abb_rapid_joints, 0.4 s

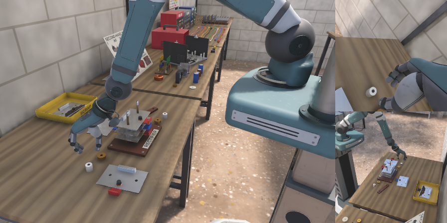R joints -35 52 108 -16 -4, 510 336 81, 2 -4 -100, 78 62 -1, 35, tips 15 21 124, 24 71 125, 6 72 125. Torso joints 763. Base. Camera -23 687 552, 48 -73 -49, -83 -56 2
MoveAbsJ [-35.4,51.5,107.6,-15.8,-3.9], vmax, fine, tool0;
g_MoveTo 35.4;
Set_thumb [14.6,21.3,124.3];
Set_index [23.9,71.4,125.0];
Set_middle [6.0,72.1,124.7];
Set_torso [763.5];
Set_base [0.0,0.0,0.0];

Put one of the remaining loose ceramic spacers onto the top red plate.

MoveAbsJ [-36.6,57.1,104.2,-18.4,-3.7], vmax, fine, tool0;
g_MoveTo 34.9;
Set_thumb [14.8,20.6,124.2];
Set_middle [6.0,72.2,124.7];
Set_base [-0.1,0.0,0.0];
